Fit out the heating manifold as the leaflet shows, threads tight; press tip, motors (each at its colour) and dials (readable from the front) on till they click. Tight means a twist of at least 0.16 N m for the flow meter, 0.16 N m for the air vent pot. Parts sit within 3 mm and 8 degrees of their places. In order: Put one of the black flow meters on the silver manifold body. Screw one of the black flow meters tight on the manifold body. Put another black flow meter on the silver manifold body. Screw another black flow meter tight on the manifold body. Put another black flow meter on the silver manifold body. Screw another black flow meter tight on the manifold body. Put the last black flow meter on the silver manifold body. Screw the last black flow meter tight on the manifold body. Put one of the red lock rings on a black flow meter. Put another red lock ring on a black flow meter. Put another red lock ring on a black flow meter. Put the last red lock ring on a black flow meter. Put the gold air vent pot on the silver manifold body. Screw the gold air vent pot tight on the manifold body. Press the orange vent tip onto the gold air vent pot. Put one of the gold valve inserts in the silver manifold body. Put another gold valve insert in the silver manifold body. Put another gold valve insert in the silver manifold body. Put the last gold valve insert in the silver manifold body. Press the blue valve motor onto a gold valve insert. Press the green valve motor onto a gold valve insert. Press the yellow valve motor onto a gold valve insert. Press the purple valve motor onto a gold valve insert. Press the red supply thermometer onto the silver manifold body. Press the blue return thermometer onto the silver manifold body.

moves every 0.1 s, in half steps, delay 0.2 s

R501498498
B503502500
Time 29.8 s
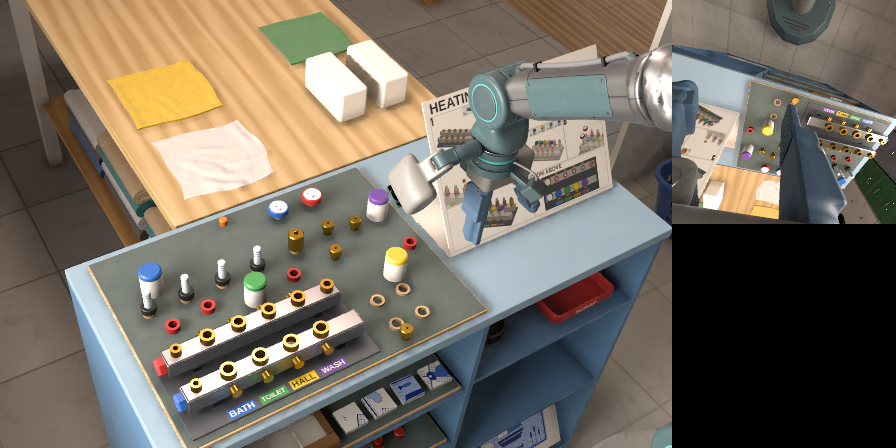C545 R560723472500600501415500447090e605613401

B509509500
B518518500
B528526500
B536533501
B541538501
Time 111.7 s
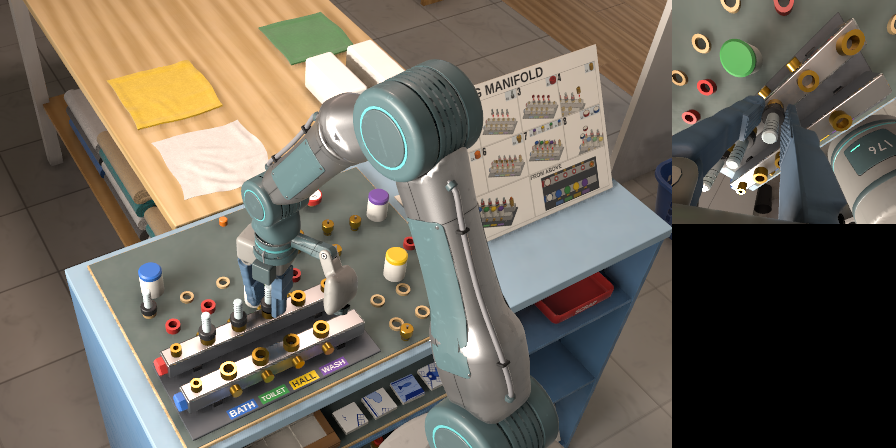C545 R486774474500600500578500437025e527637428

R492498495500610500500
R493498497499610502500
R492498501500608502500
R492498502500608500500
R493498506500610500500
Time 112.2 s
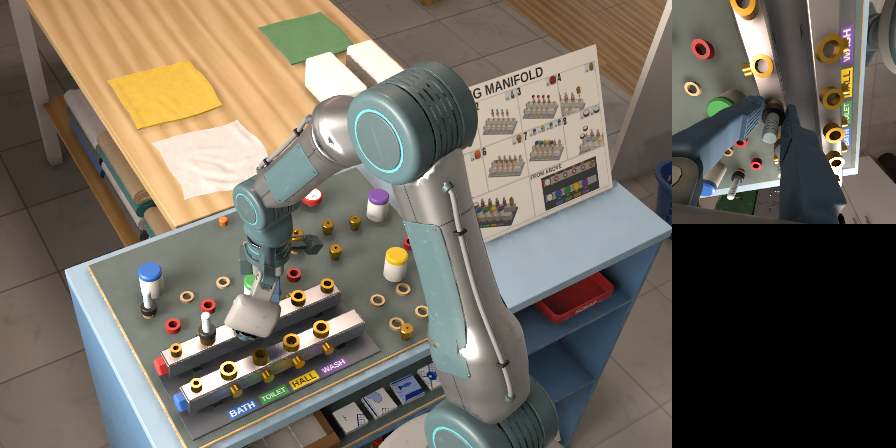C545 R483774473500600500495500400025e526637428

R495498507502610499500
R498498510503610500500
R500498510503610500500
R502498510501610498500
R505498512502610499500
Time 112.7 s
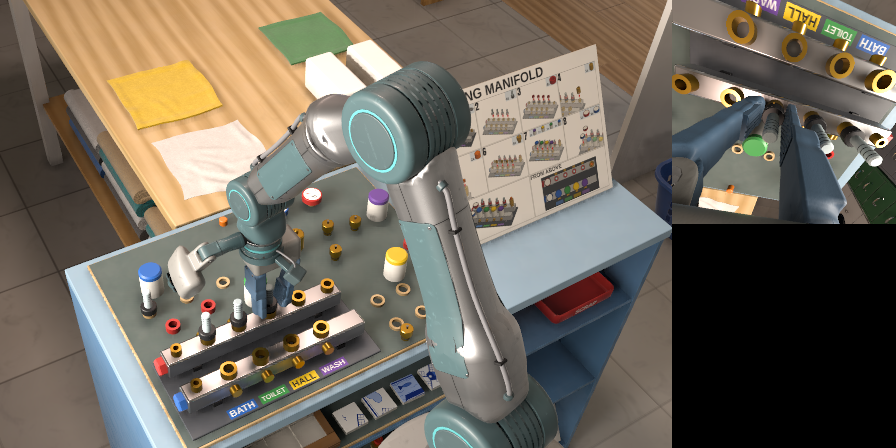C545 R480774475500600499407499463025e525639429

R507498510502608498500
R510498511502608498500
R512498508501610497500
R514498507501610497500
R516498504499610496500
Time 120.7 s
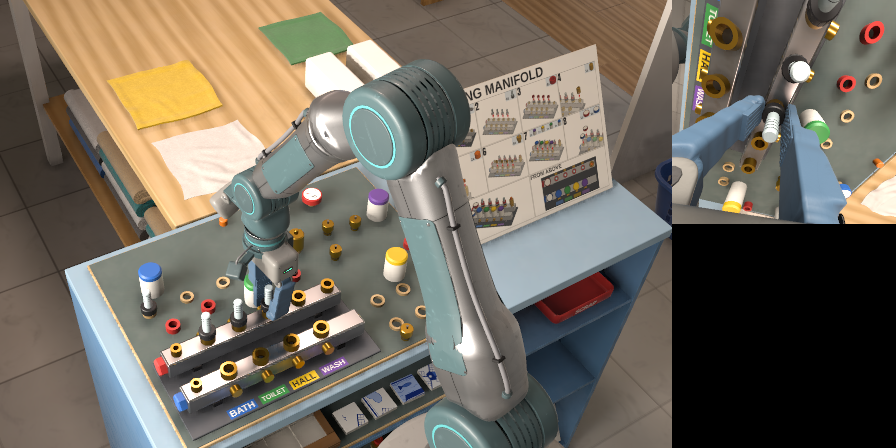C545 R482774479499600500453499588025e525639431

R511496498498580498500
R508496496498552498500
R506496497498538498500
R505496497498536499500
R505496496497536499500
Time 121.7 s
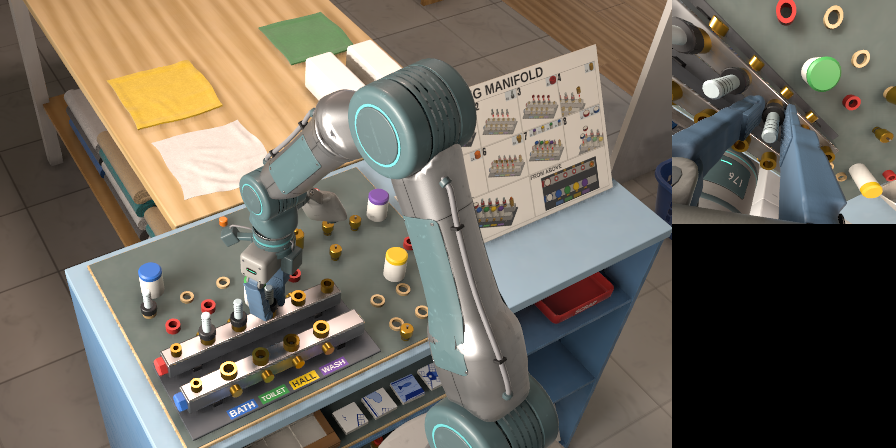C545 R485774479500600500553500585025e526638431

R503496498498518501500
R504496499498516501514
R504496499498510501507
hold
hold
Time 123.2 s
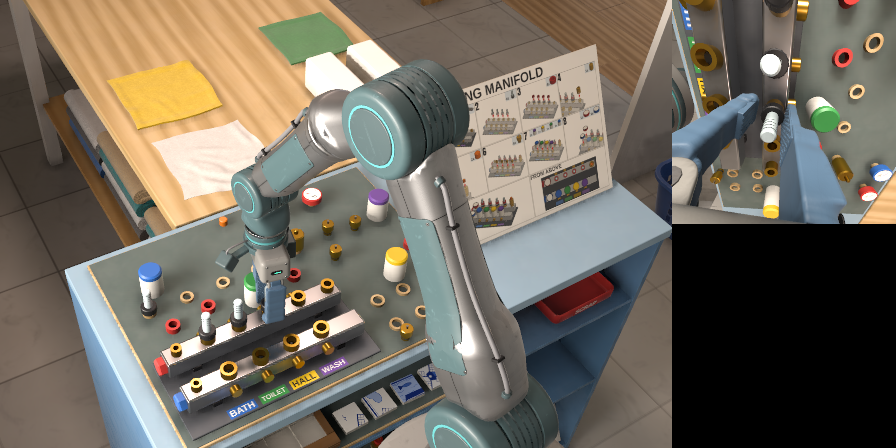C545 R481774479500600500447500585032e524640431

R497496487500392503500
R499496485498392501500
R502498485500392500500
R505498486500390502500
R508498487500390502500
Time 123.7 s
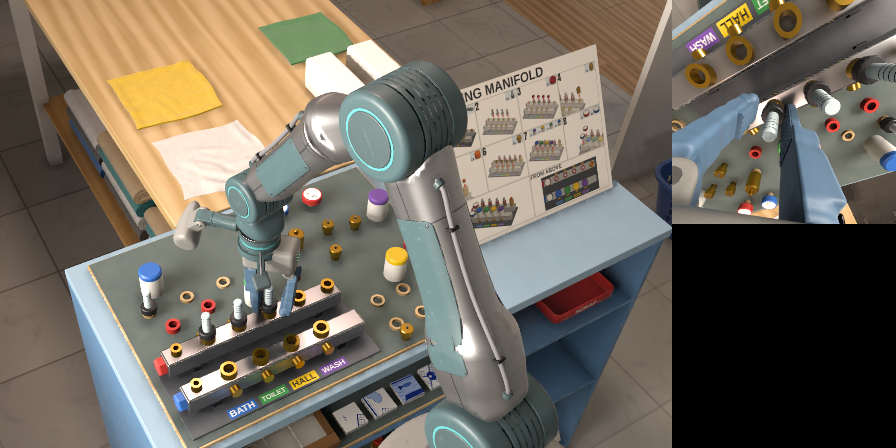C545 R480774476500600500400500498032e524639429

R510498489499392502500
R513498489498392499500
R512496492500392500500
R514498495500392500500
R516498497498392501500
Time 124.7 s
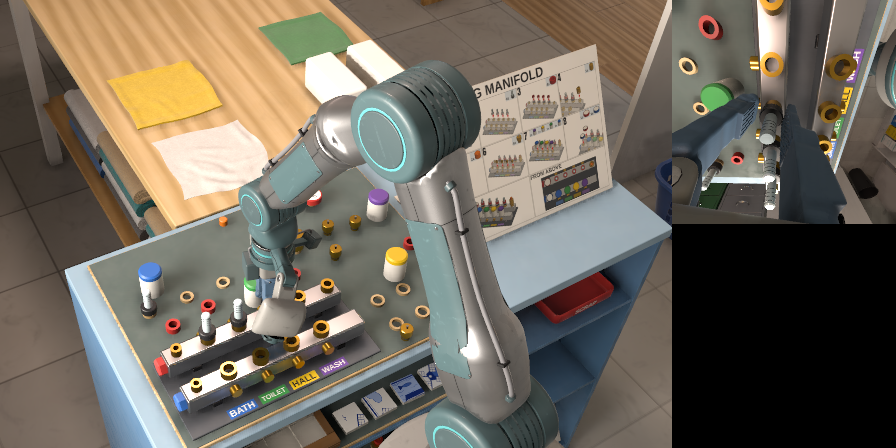C545 R485774473499600500549500413032e527637428

R508498512500392500500
R506498513501392502500
R502498512503392501500
R499498510502394500500
R497498508500414500500
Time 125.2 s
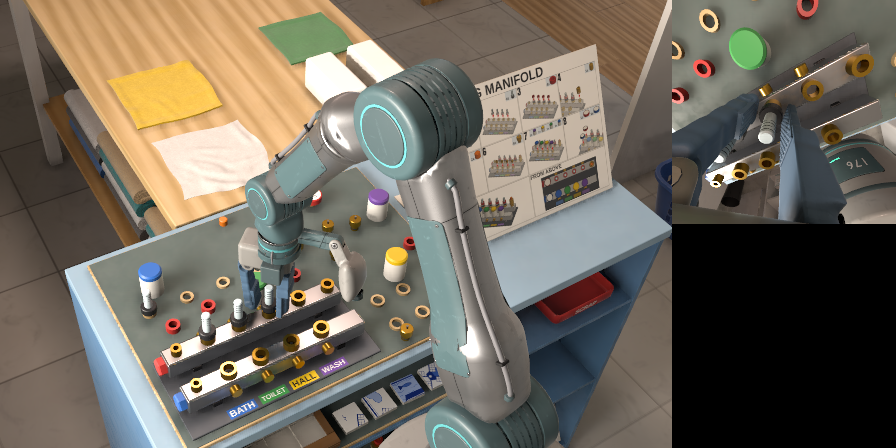C545 R487774476499600499600501498032e528638430

R496498505500442500486
R497496501502470501500
hold
hold
hold
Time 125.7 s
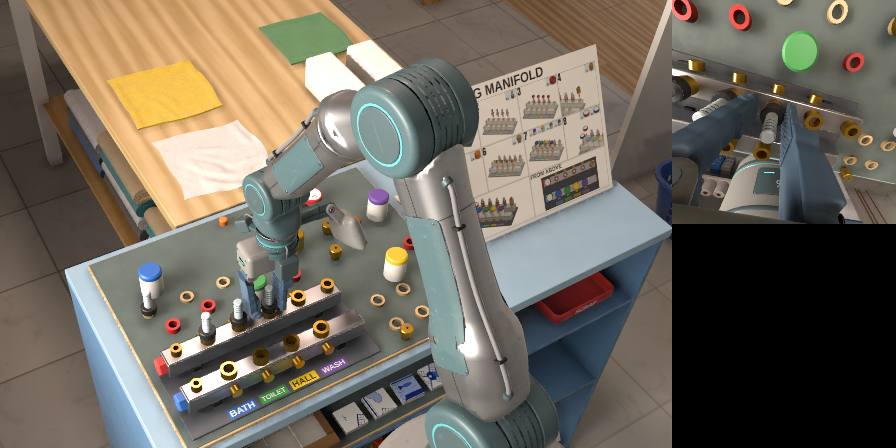C545 R486774478500600500584500554032e527638430

hold
hold
hold
R503498499499500502493
hold
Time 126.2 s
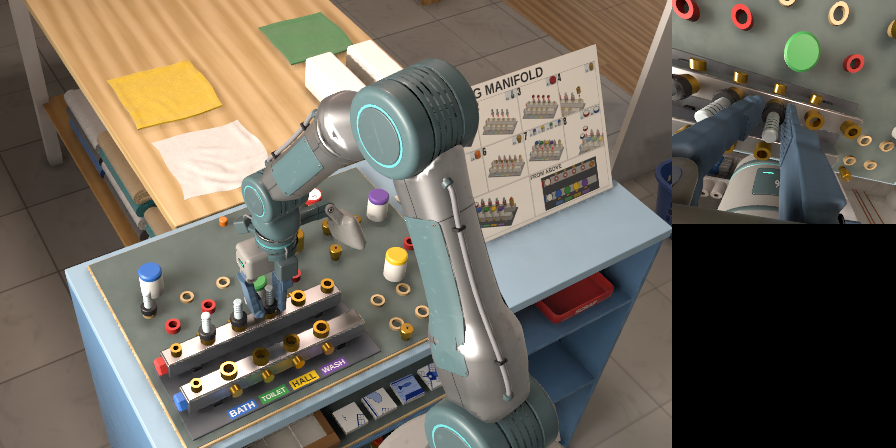C545 R486774478500600500585500553025e527638430

hold
R505498496499546502500
R505498491500592500500
R503498488500610500500
R503498488500610500500
R500498490500610500500
R498498490498610500500
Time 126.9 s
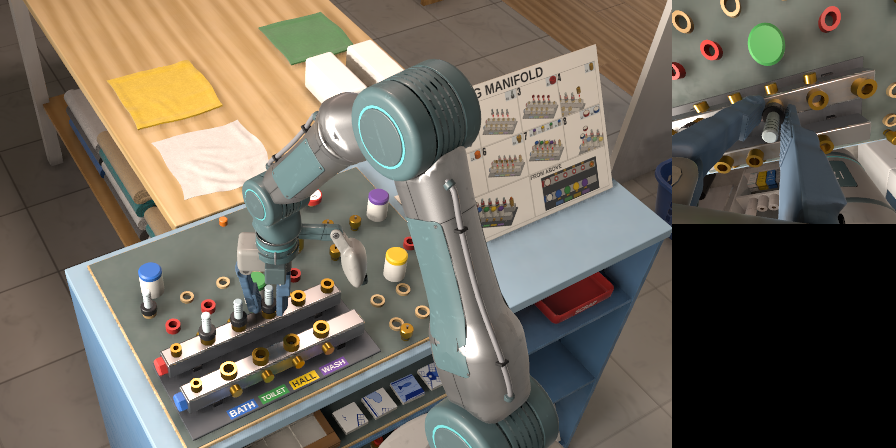C545 R486774476500600500598500481025e527637429

R496498491498610501500
R495498493500610500500
R494498495500610500500
R495498497500612500500
R494498500500612500500
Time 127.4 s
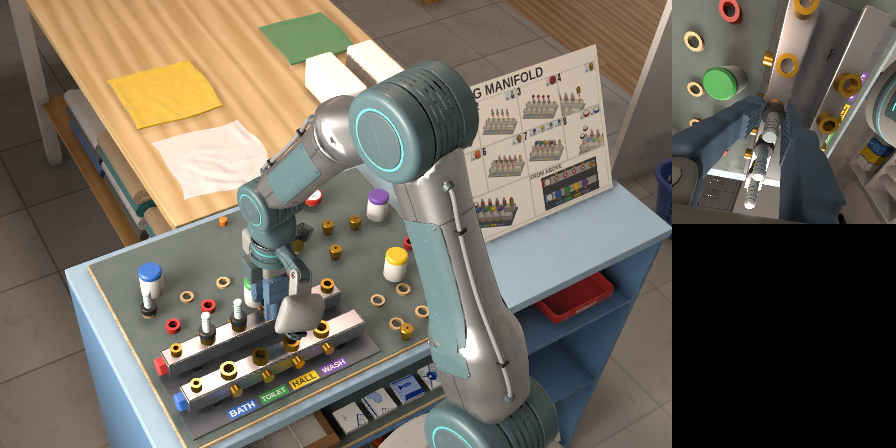C545 R484774473500600500535500406025e526637428

R494498501500610500500
R494498502500610500500
R497498505500610500500
R498498505500610500500
R499498508502610499500
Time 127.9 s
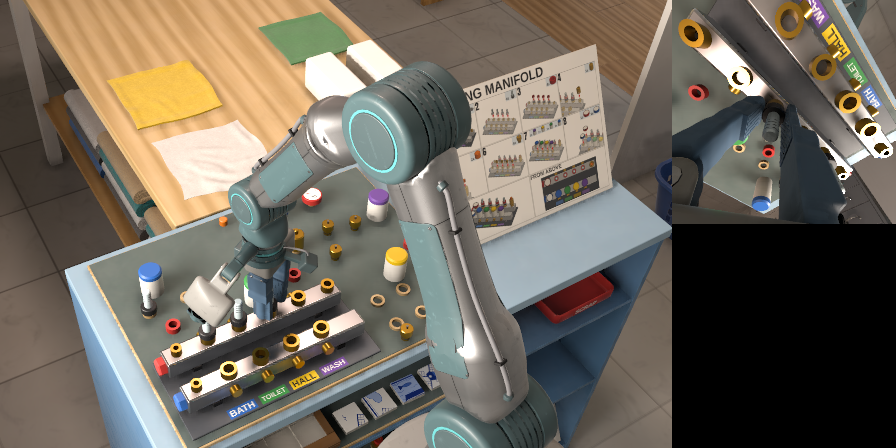C545 R481774474500600499437499423025e525638429

R501498508501610498500
R503498508501610498500
R506498510501612498500
R508498508500612498500
R509498507502610498500
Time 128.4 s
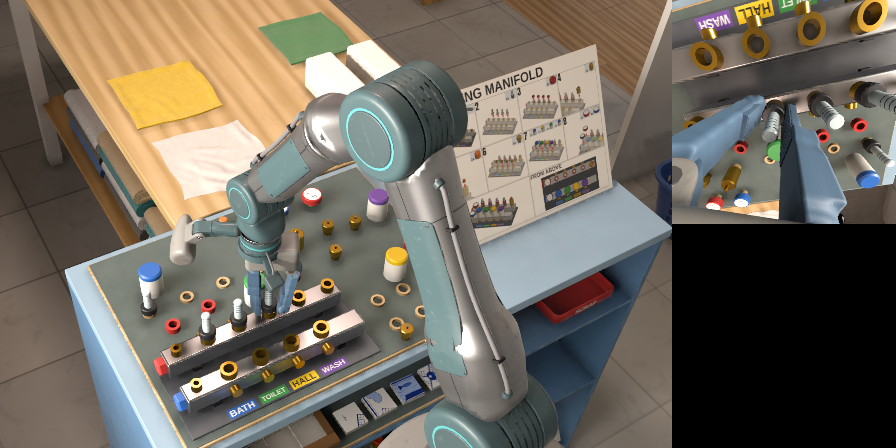C545 R480774477499600499401499515025e524639430

R511498506501610497500
R512498504499610498500
R514498503500610497500
R514498500498610496500
R513498499497610497500
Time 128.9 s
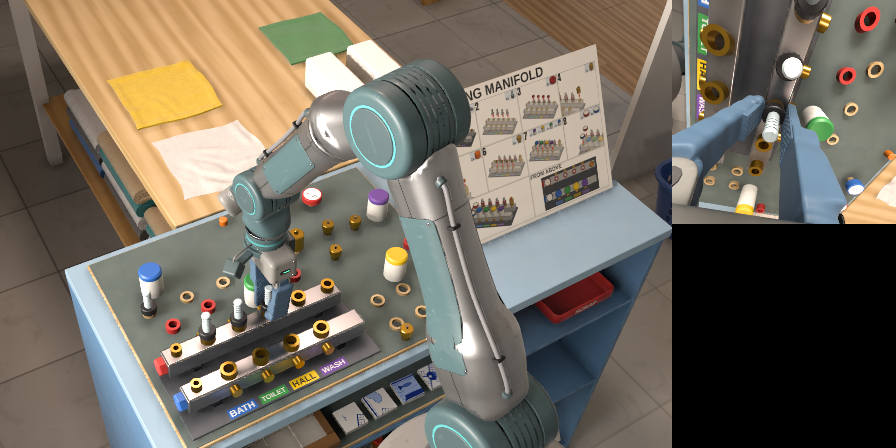C545 R482775479499600501463499593025e525639431

R513498496498608498500
R512498495498604498500
R511498495498584499500
R509498496497560499515
R506498498497532499507
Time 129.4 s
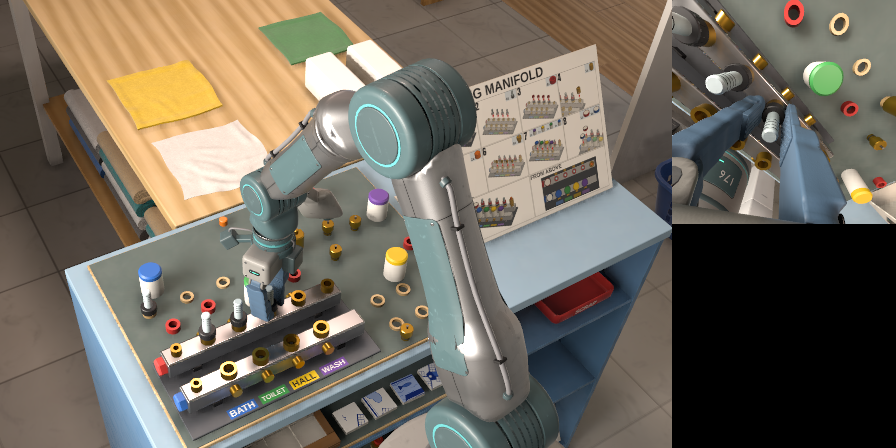C545 R485775479499600501554500584025e526639431

hold
hold
R501498499500492500500
R497498503500454500500
R493498504500414500500
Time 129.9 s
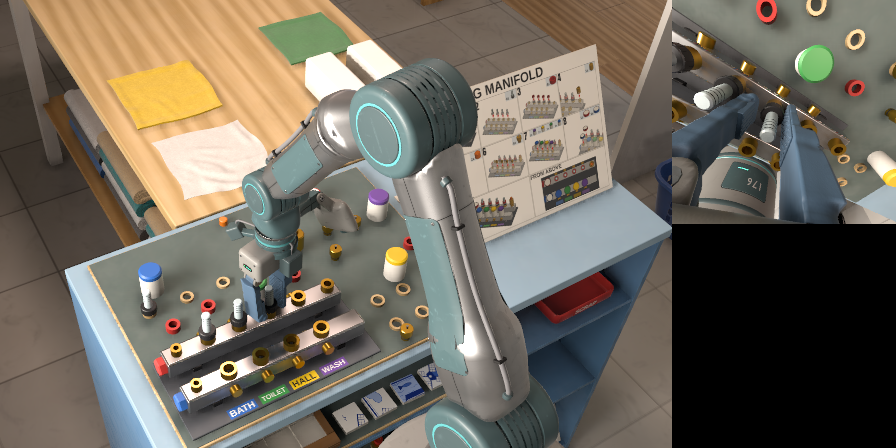C545 R486775479500600500564500577032e526639431

R491498504500396500500
R489496500500392500500
R487496496500392502500
R488498494500392502500
R491498494500394502500
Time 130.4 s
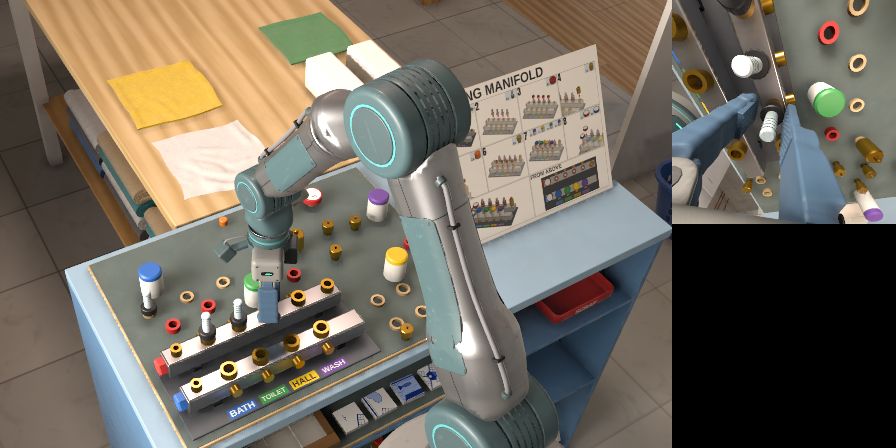C545 R483775480501600500487500599032e525639432

R491498491499394502500
R494498488499394502500
R495498486500392503500
R498496485499392503500
R501496485500394500500
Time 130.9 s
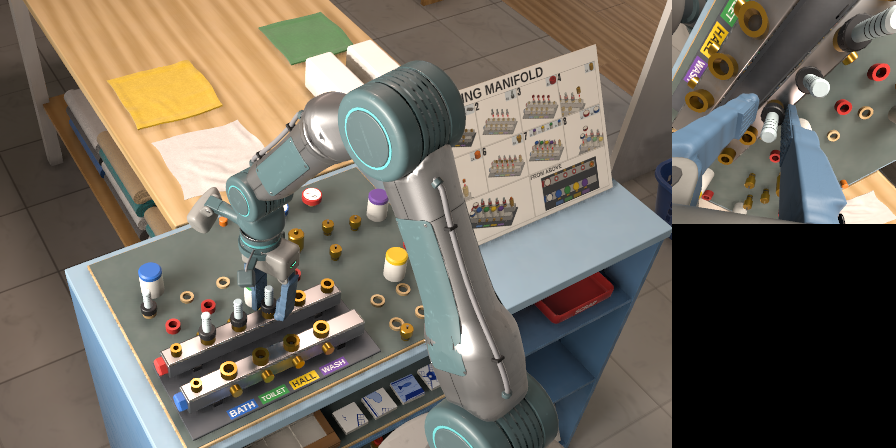C545 R480775477500600500405500532032e524639431

R504498487500394500500
R507498487500394502500
R510498488499394502500
R513498489500394500500
R512498492498394499500
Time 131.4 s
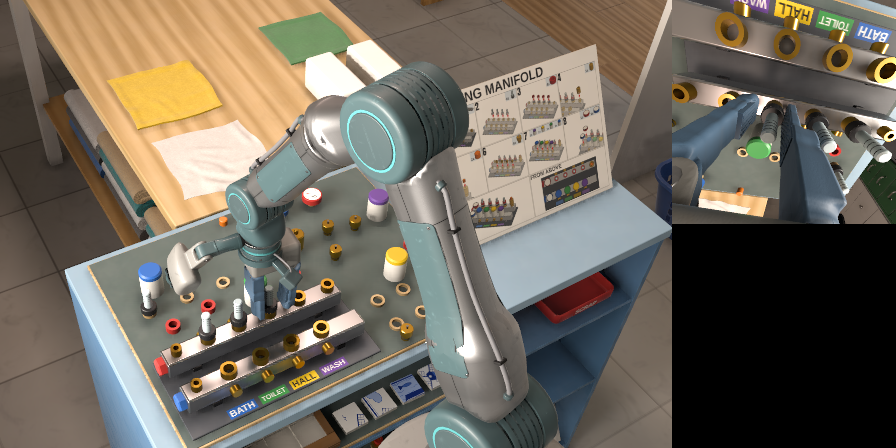C545 R481775474500600500417500444032e524639429

R513498494497392500500
R516498496498392501500
R516498500501394502500
R514496501500394500500
R514498504500392500500
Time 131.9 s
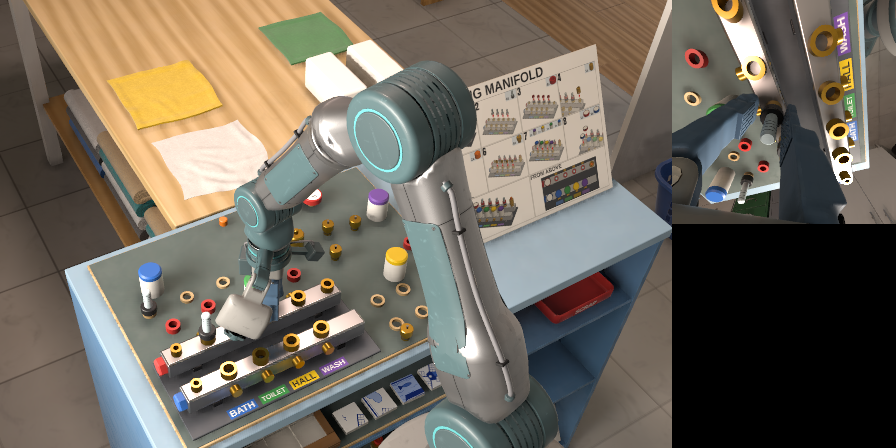C545 R484775473499600500504500400032e526638428

R513498506500392500500
R511498509500394500500
R509498511500394500500
R505498511500394500500
R503498512500392500500
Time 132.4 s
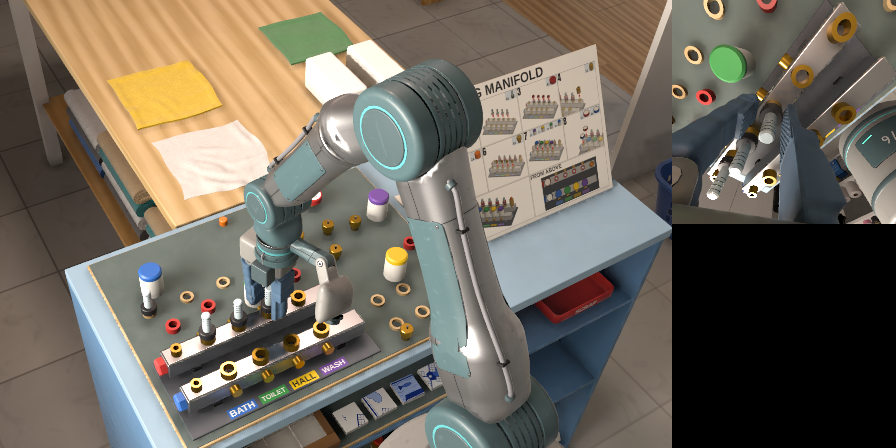C545 R487775475500600499592500460032e527637429

R501498512502396502500
R498498508502418502500
R497496504502442500486
R497498501500470500500
R500498500
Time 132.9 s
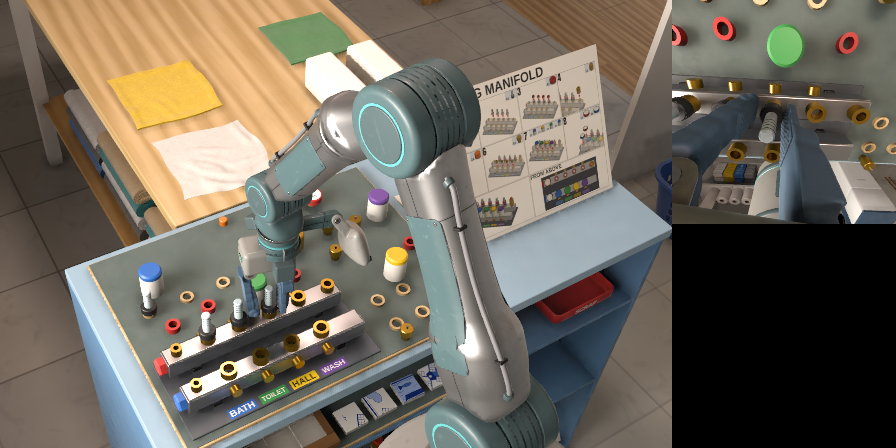C545 R487775478500600500591500541032e527638430

hold
hold
hold
R504498496502546501500
R504498491502592501500
R504498489500610500500
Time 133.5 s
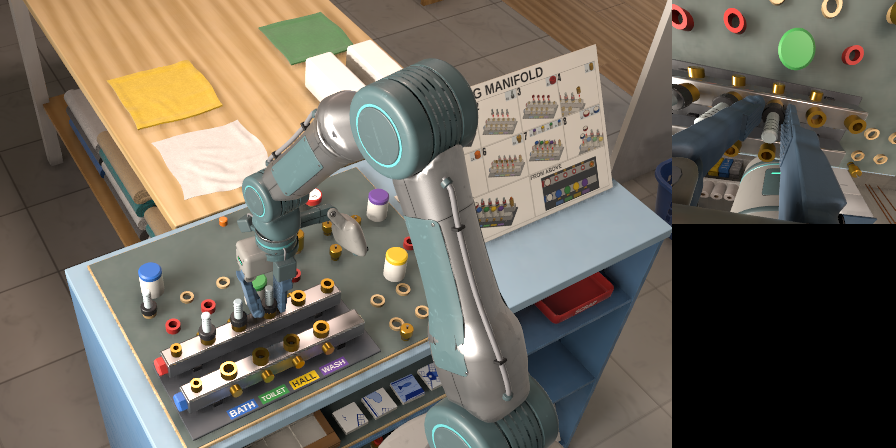C545 R486775477500600500594500533025e527638430

R502498488498612500500
R499498488498612500500
R497498490500612500500
R495498491500612500500
R495498494498612501500
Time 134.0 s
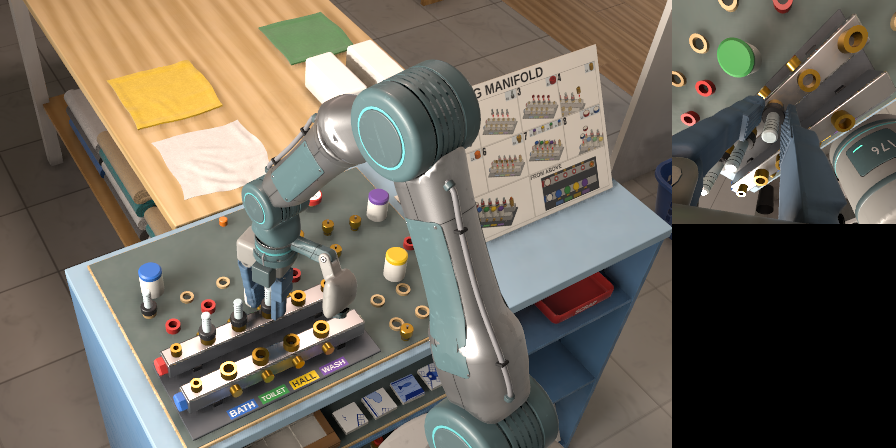C545 R486775474500600501577500436025e527637428

R494498495499612502500
R493498497500612500500
R494498500500612500500
R494498502500612500500
R494498503500612500500
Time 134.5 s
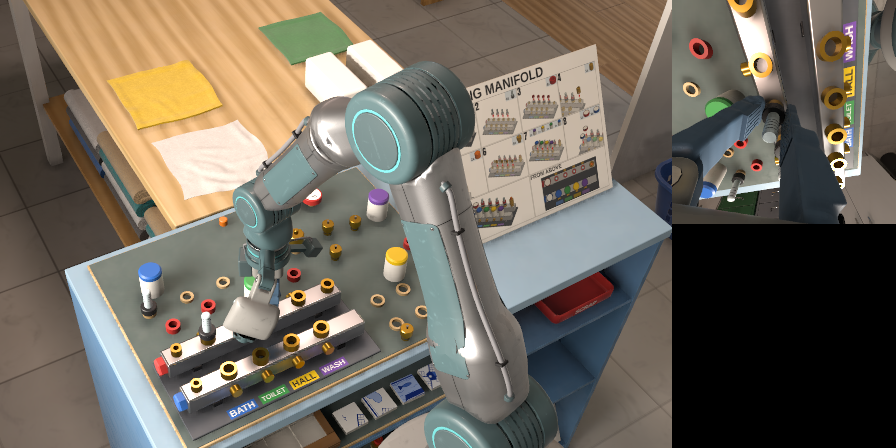C545 R483775473500600500484500401025e525638428

R496498506500612500500
R497498507500612500500
R500498508500612500500
R502498508500612500500
R505498510501612498500
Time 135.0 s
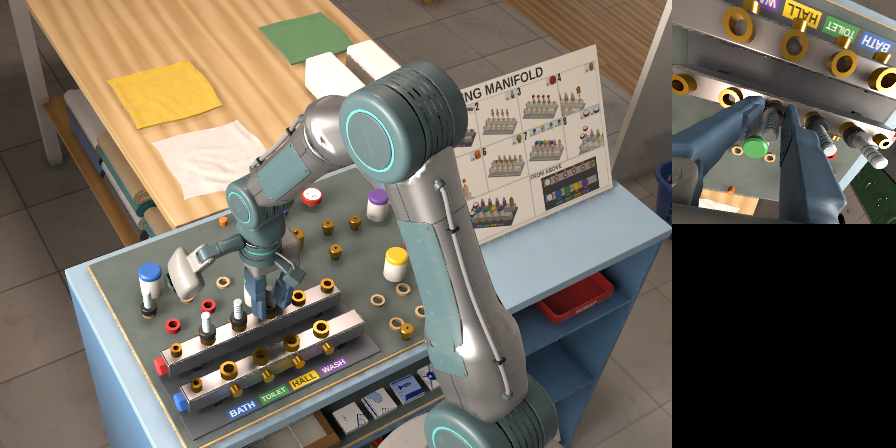C545 R480775475500600499407500464025e524639430

R507498509500612498500
R508498508502612498500
R510498508501612498500
R512498505499612498500
R514498504500610497500
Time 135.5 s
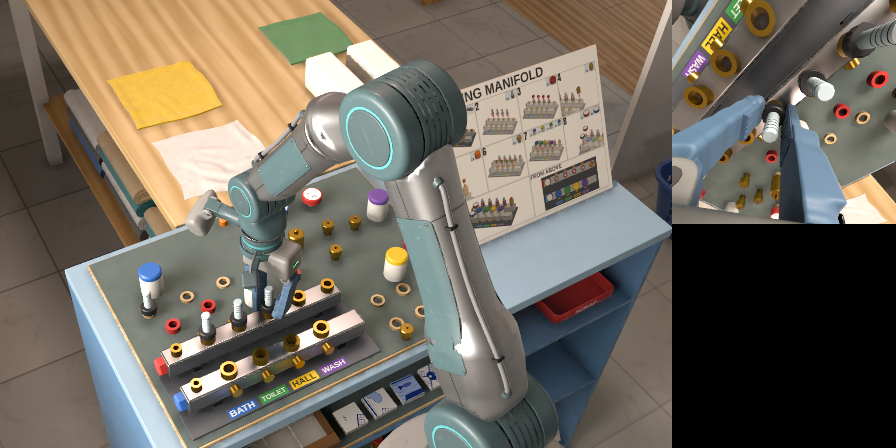C545 R481775478499600500416499554025e524639431

R514498501500608497500
R513498500499590497500
R510498501499564498500
R506498499498534498500
hold
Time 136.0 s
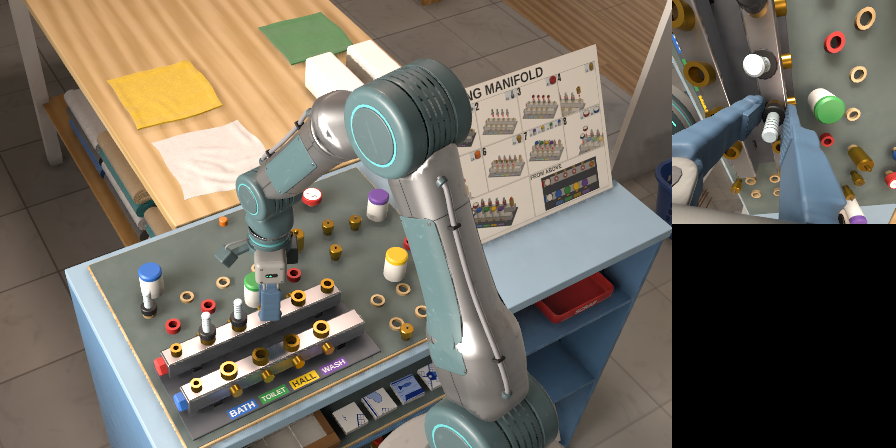C545 R483775480499600500496500600025e525639431

hold
R502498498498502500515
R502498498498502500509
hold
hold
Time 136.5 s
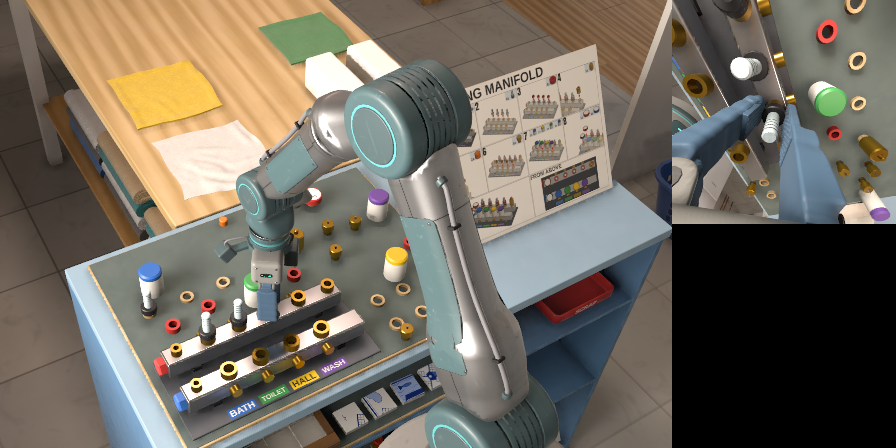C545 R483775480499600500502500600030e525639432

hold
hold
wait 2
R496498498500454500503
R492498498500410500503
R491498495500414500503
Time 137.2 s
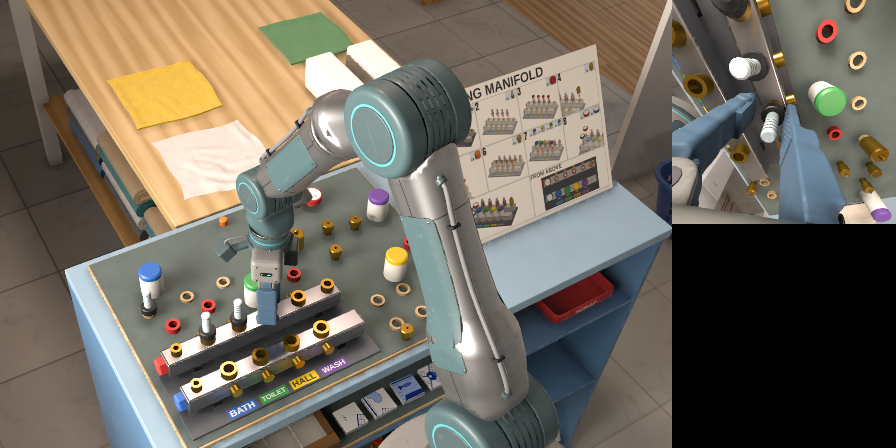C545 R483775480500600500489500599034e525640432

R496496494499440502484
R500496496501470503500
hold
R504498498500500500500
R504498498500508500493
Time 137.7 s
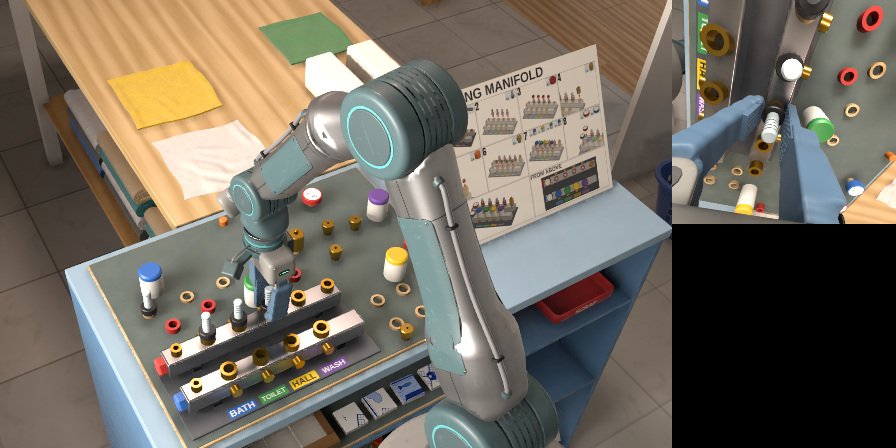C545 R481775479500600500444500583025e524640431

R507496500500540500500
R510498499498576499500
R513498500498594499500
R513496498500596500500
R513496495498596498500
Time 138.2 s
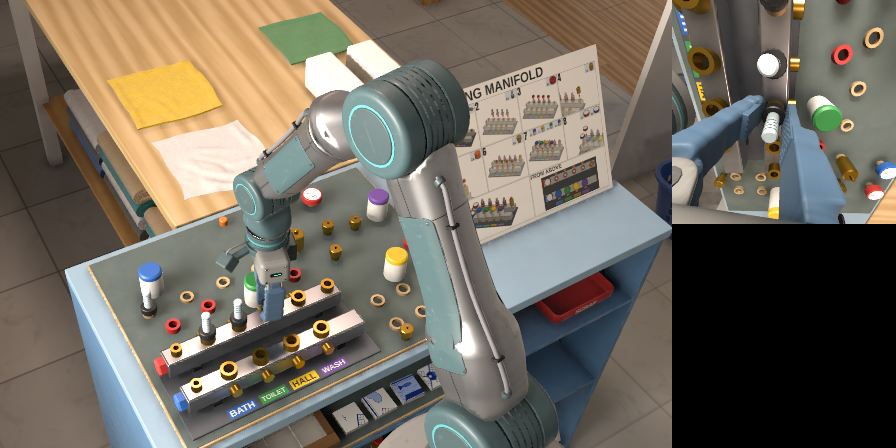C545 R483775479499600500478500598025e525639432

R512496495498594498500
R509496496500574498500
R507496497499550498500
R503498498497526499500
R500498500498512501500
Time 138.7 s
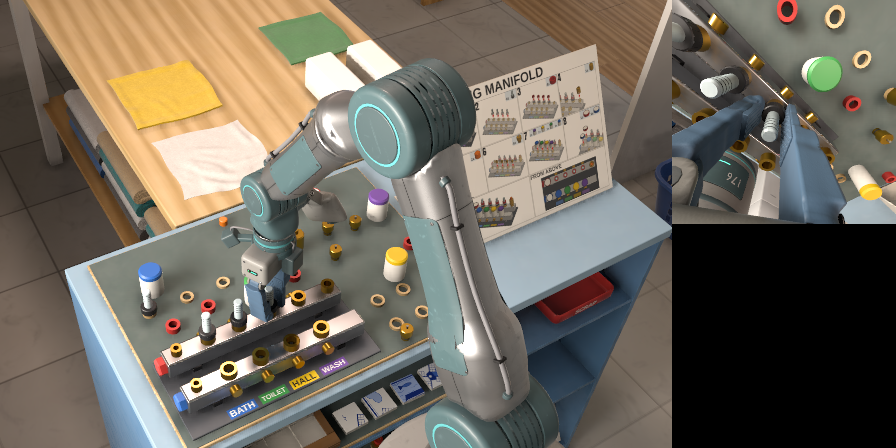C545 R485775479500600500555500584026e526639431

hold
hold
R501498502500502500514
R501498502500502500509
hold
hold
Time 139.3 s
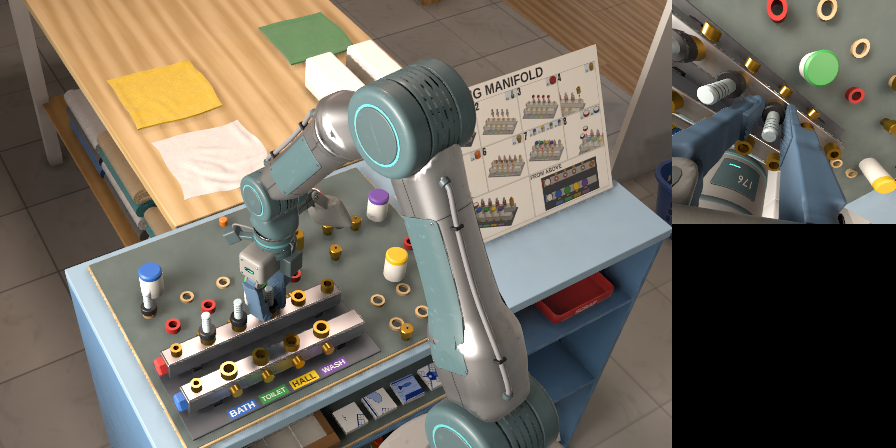C545 R485775479500600500558500581027e526639431

hold
hold
hold
R503496500
R504490502
R504474502
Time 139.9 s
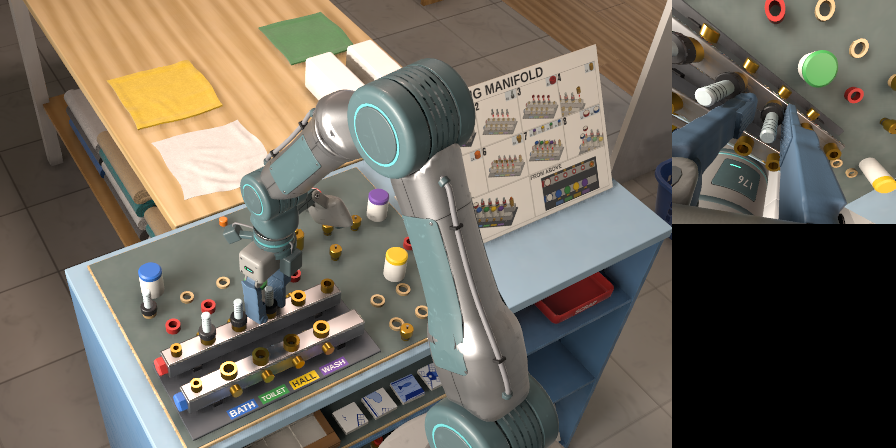C545 R485775479500600500559500581034e526639431

R504454499
R502430499
R500416500500498500505
R494430499500492500500
R487458499500482500500
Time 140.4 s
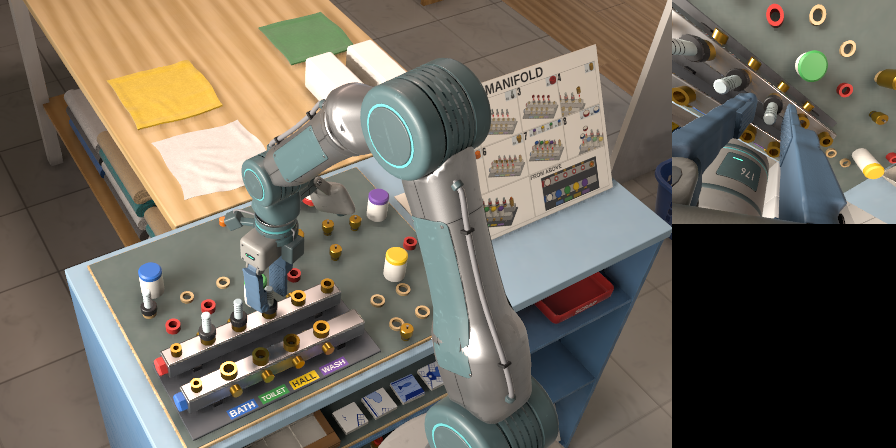C545 R486763480500600500559500581034e532634424

R464482501500458500497
R442494502498432501500
R425498502498412501500
R417498502500400500500
R415498501500396502500
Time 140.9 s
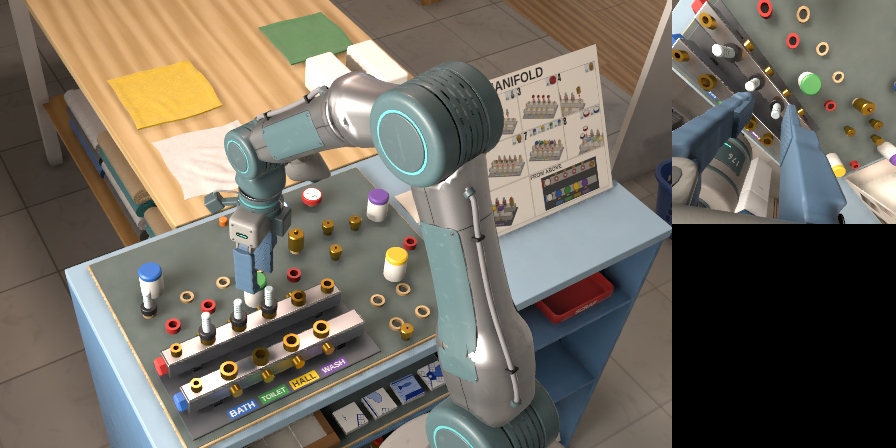C545 R476755480500600500522500597036e528636425

R414498501500398502500
R415498502499398502500
R414500502500398504500
R415506503499398504500
R416518502500398503500
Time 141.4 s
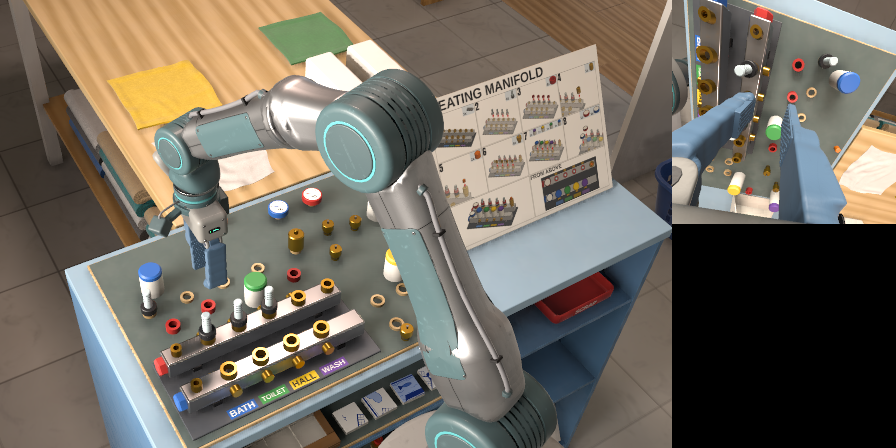C545 R452755481501600500432501573036e514644429

R420544502499402503500
R427564502499412503500
R448562502501436504500
R470548502500460504500
R490524501500482504500
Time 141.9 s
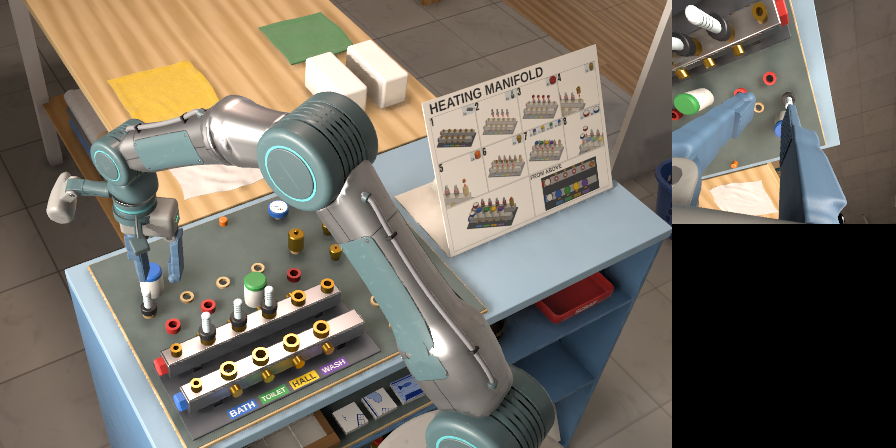C545 R432765481501600499400501499036e500655434

hold
hold
R504498499
R502498498500500500500
hold
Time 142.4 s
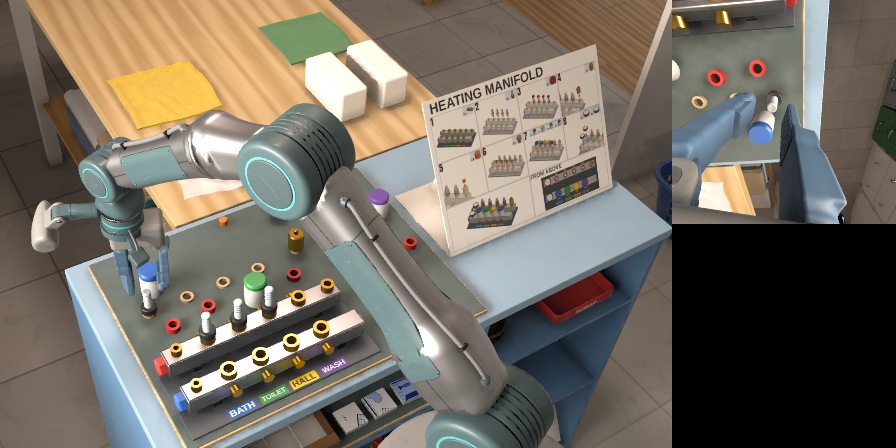C545 R427771481500600500402500480036e496659435

R502498500
R504506501
R502516500
R502530500
R502544500
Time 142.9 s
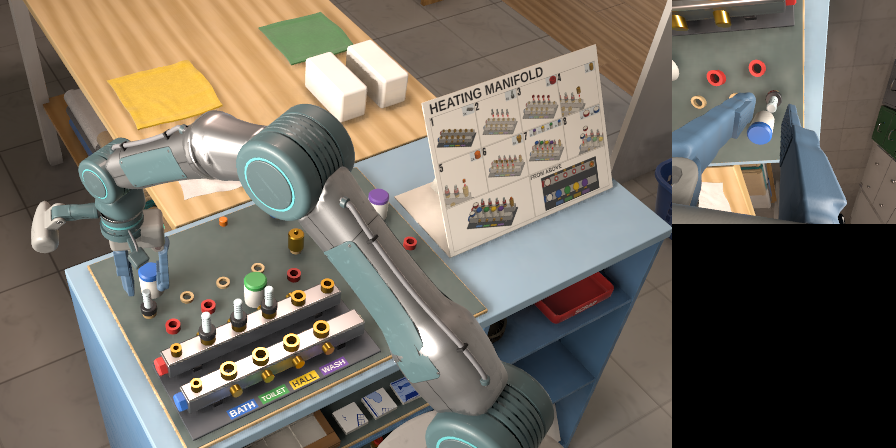C545 R427772482500600499402500480036e496660436

R504552499502500500500
R504550499
R504534499
R506518501500500500500
R506506499
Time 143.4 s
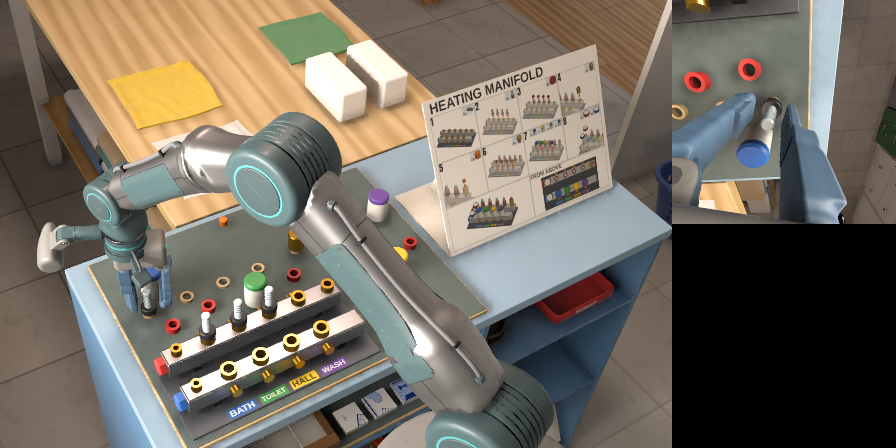C545 R427786482500600500402500480036e492666438

R504502499
hold
R502498498500500500482
hold
hold
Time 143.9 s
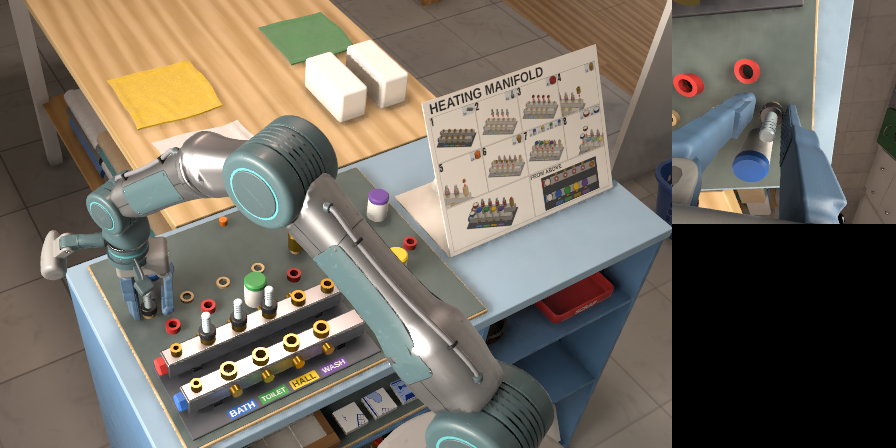C545 R428788482500600500402500480036e491666439

hold
hold
hold
R502498500500500502493
hold
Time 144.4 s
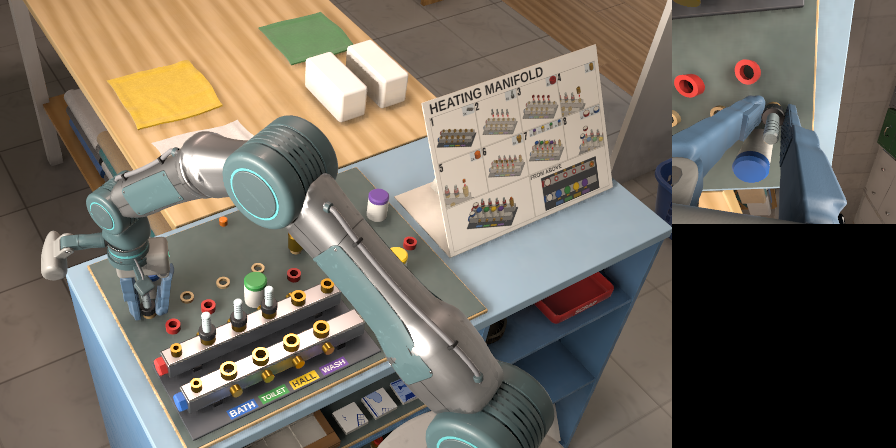C545 R428788482501600500402501480025e491667439

hold
hold
R502476500
R506452499500494500500
R523422498500478500500
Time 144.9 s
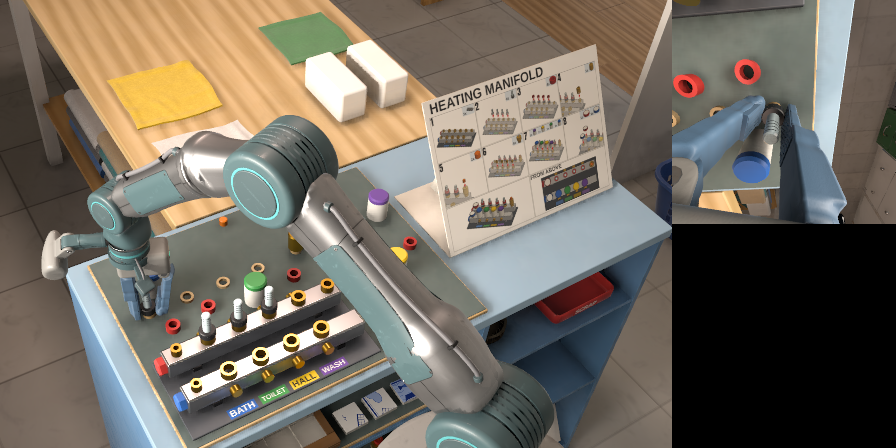C545 R428786482500600500402500480025e492666439

R543402499500458500500
R568392500500432500500
R587398501500410500500
R598422501498400499500
R601448501497396497500
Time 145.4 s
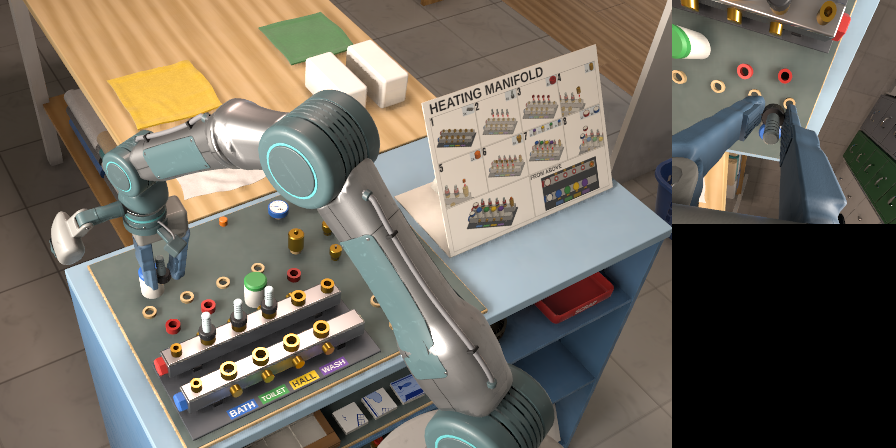C545 R441762482499600501424500435025e507649432

R601474501499396498500
R602490501501396497500
R602496499501396498500
R600498500500396498500
R601504500500398498500
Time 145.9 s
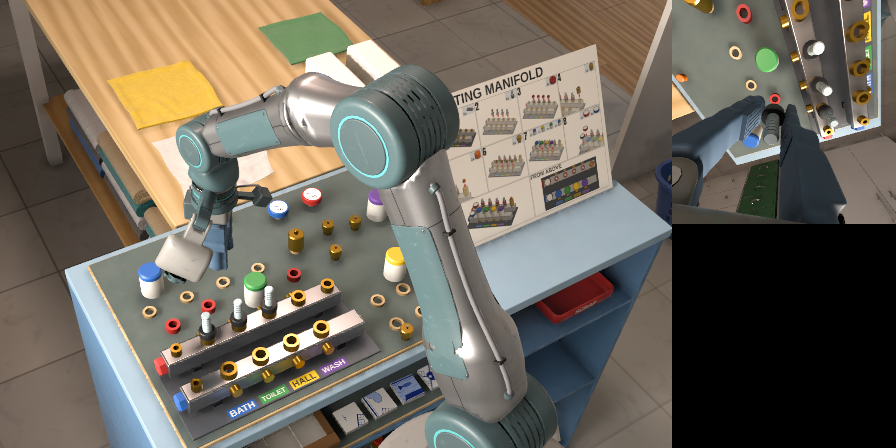C545 R465755482499600500502501400025e522639428

R601514501501398498500
R596538501501402498500
R587558500500410497500
R564560500500434497500
R541548500501460497500
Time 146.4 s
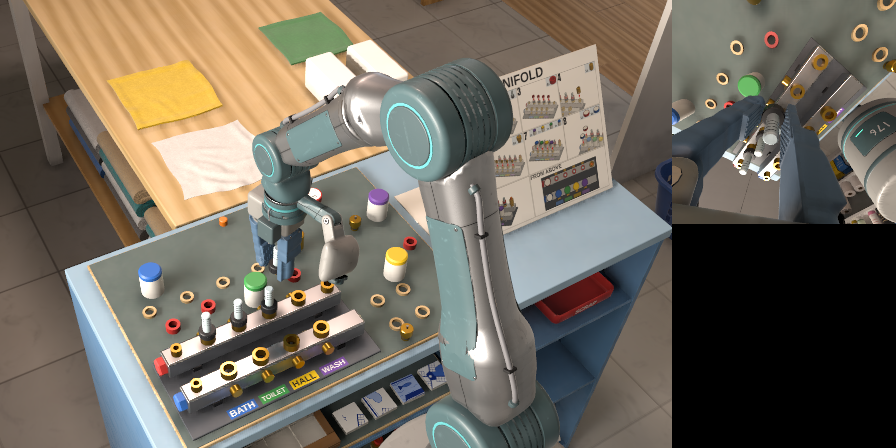C545 R493763483499600500587501451025e535634427

R521528497502480499500
hold
R501498497
hold
hold
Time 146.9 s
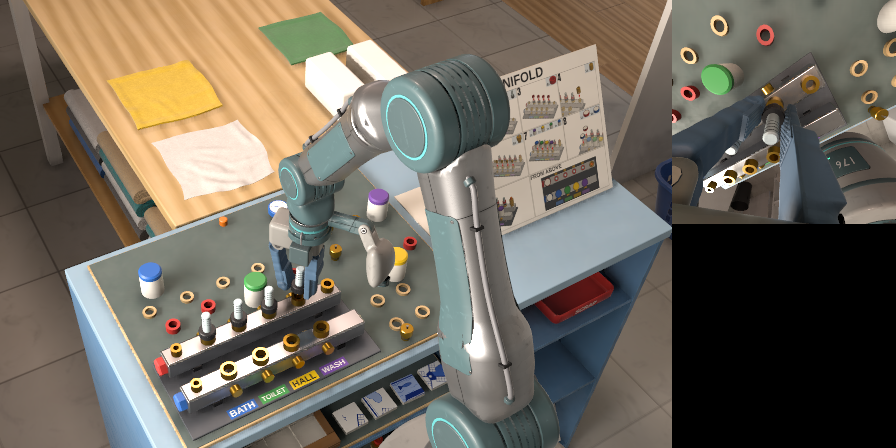C545 R499770483500600500595500469025e534635430

hold
R501500497
R501504497
R502506499
R502508499
R502508499
R501508497
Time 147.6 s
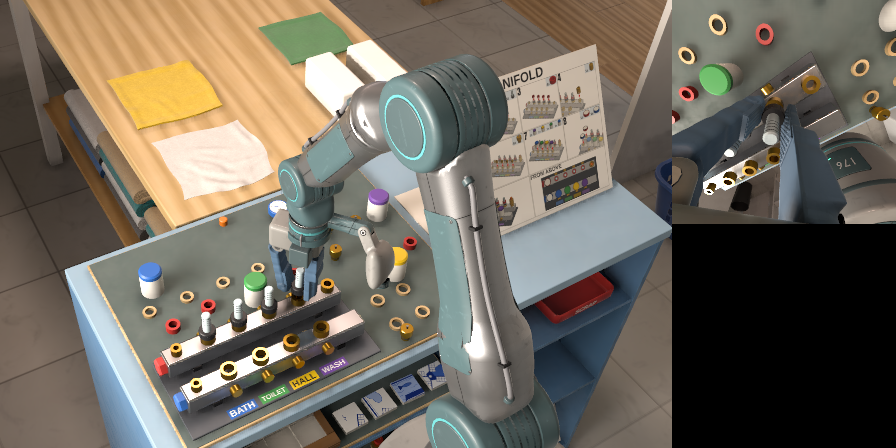C545 R499772483500600500595500469025e534636431

R501508497
R501506497
hold
R501504497500500500500
hold
